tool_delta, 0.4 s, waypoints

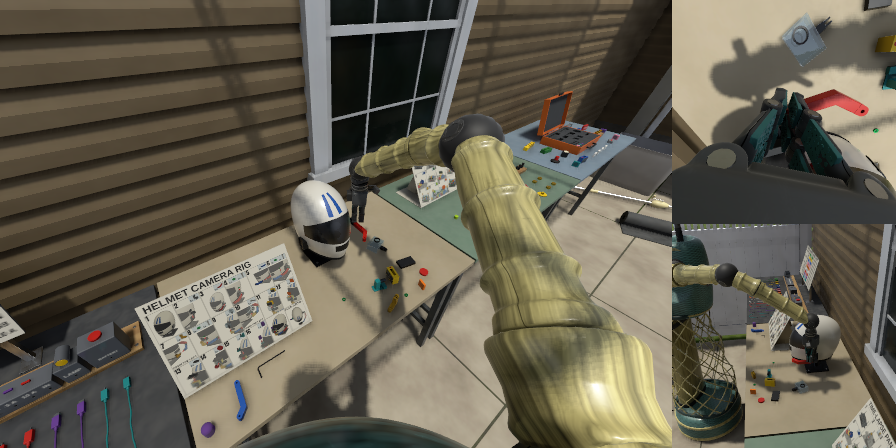R 91 699 873, 0 100 0, -2 0 -100, 6. Base. Head -15 40. Camera 1683, 0 64 77, 100 0 0

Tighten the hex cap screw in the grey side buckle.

R496510499500500590494 B500500500
